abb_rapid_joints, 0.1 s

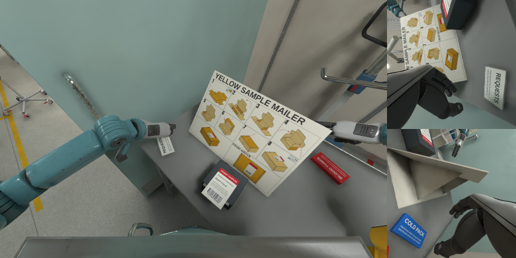R joints 34 97 -59 103 155 -24 -121, 421 -456 1026, 52 -10 -85, 39 91 13, 72, tips 15 3 124, 21 90 125, 4 90 125. L joints 32 42 -49 118 34 -50 -43, 481 123 985, 71 9 -70, -7 100 6, 26, tips 15 -26 124, 21 -67 125, 4 -67 125. Torso joints 404. Base. Head 0 52. Camera 112 1 1453, 62 0 -79, 0 -100 0
T_ROB_R: MoveAbsJ [33.6,97.3,-59.3,103.1,155.2,-24.5,-120.5], vmax, fine, tool0;
T_ROB_R: g_MoveTo 71.8;
T_ROB_R: Set_thumb [14.8,3.3,124.1];
T_ROB_R: Set_index [21.1,90.0,125.4];
T_ROB_R: Set_middle [4.5,90.3,124.8];
T_ROB_L: MoveAbsJ [32.4,41.6,-49.2,117.8,34.1,-50.2,-43.3], vmax, fine, tool0;
T_ROB_L: g_MoveTo 25.9;
T_ROB_L: Set_thumb [15.1,-25.8,124.1];
T_ROB_L: Set_index [20.6,-66.6,124.9];
T_ROB_L: Set_middle [4.5,-66.9,125.0];
Set_torso [403.8];
Set_base [0.0,0.0,0.0];
Set_head [0.0,52.1];

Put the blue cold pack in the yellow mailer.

T_ROB_R: MoveAbsJ [34.2,82.5,-50.8,86.5,131.4,-43.8,-101.0], vmax, fine, tool0;
T_ROB_R: g_MoveTo 72.1;
T_ROB_R: Set_thumb [14.9,3.2,124.1];
T_ROB_R: Set_index [21.1,90.2,125.4];
T_ROB_R: Set_middle [4.5,90.5,124.8];
T_ROB_L: MoveAbsJ [32.3,41.6,-49.2,117.8,34.0,-50.0,-43.3], vmax, fine, tool0;
T_ROB_L: g_MoveTo 26.2;
T_ROB_L: Set_thumb [15.4,-25.6,124.1];
T_ROB_L: Set_index [20.5,-66.2,124.8];
T_ROB_L: Set_middle [4.5,-66.4,125.0];
Set_base [0.0,-0.1,0.0];
